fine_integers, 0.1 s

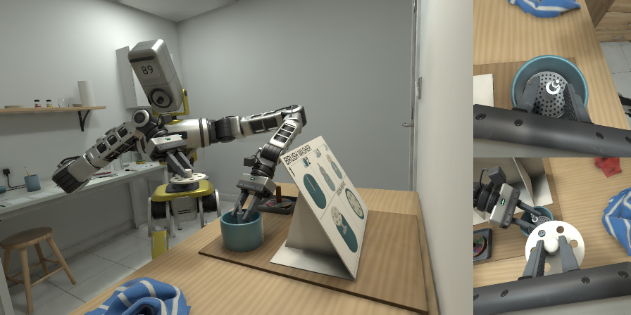R 446 59 228, 45 53 -72, 77 -64 0, 23. L 487 199 91, 35 -59 -73, -86 -51 -1, 40. Base. Camera 1194 105 375, -98 13 -16, 15 99 -9
44609,5935,22818,-24024,-11182,-9709,2283,48709,19886,9114,22820,-13075,9084,4003,0,0,0

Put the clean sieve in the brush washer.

44585,5942,22848,-24034,-11174,-9700,0,48005,20983,11614,22806,-13063,9066,4604,-1,2,-2
